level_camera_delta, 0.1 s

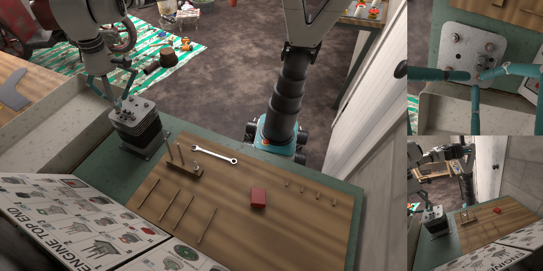R -293 479 515, 0 100 0, -70 0 -72, 18, tips 0 -15 167, 13 8 167, -13 8 167. Base. Camera 662, -6 78 62, 100 7 0

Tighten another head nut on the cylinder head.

R511500503500476500501t500500500i500500500m500500500 B500500500
